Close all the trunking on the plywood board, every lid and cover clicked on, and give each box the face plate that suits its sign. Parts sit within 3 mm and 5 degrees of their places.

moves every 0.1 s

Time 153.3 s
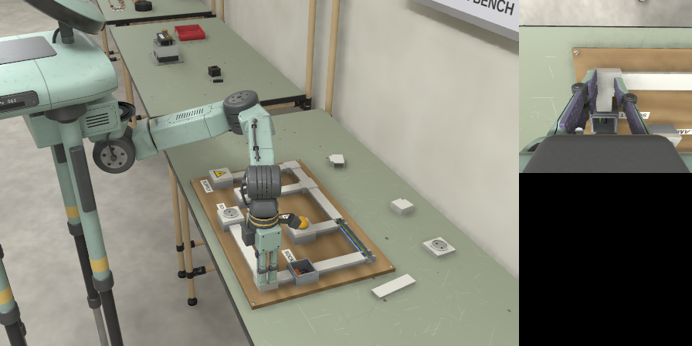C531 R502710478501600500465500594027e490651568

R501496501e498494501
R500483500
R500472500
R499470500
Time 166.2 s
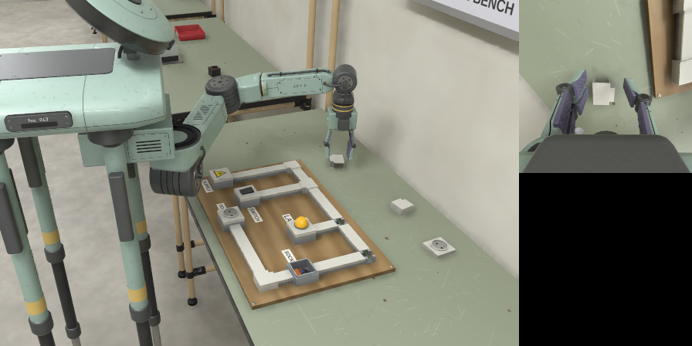C531 R562707616500600499400500498057e473659616

R501508526501503500500
R502507510
R501503503
hold
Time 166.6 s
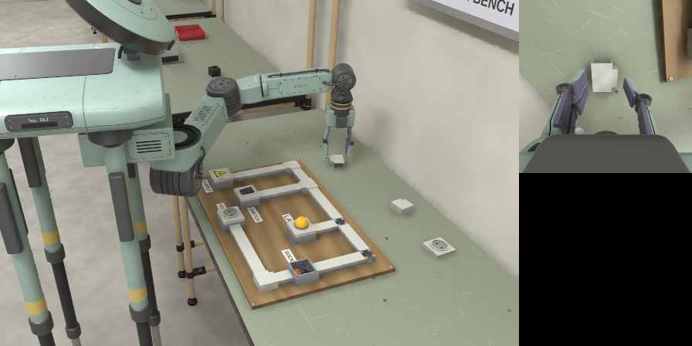C531 R562709623500600500400500501057e473661616

hold
R501500499
hold
hold
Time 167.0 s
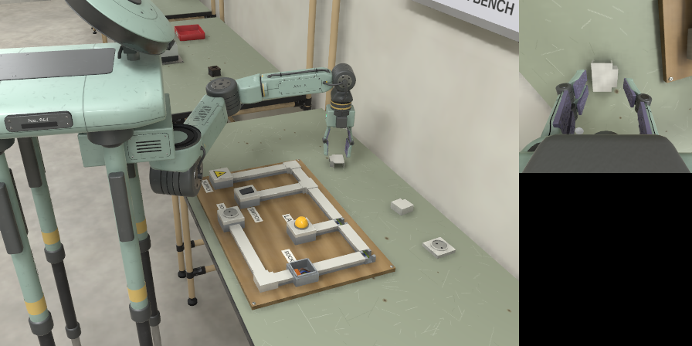C531 R562709623500600500400500501057e473661616

R501500499
hold
hold
hold
R500506501
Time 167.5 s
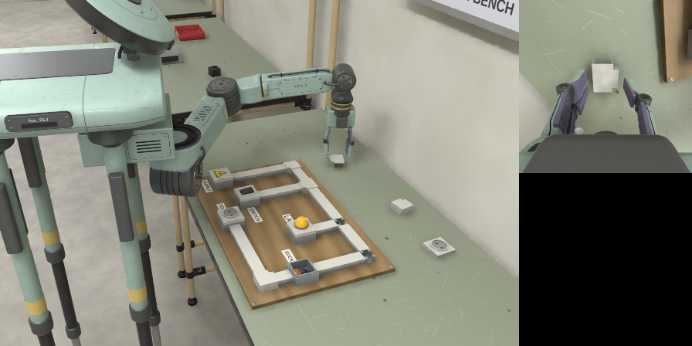C531 R563709623500600500400500501057e473661616

R500511501
R500511501
R500507500500500500494
R500504500
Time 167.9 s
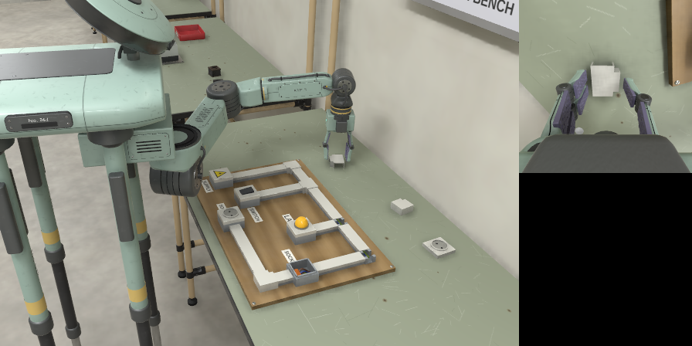C531 R563713623500600500400500501055e473663617

R500502500499500500478
hold
hold
hold
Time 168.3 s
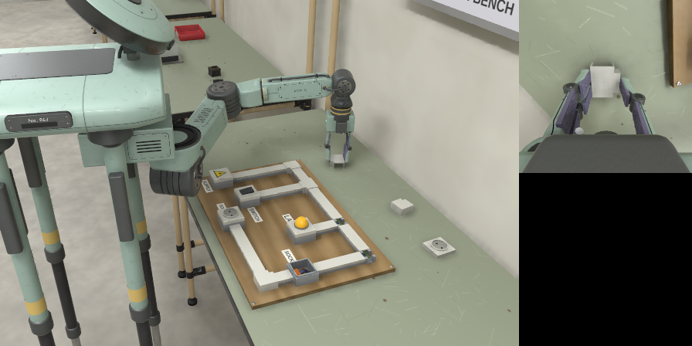C531 R563714623500600499400500501044e473664617

hold
hold
R500499500
R500490497501499500500
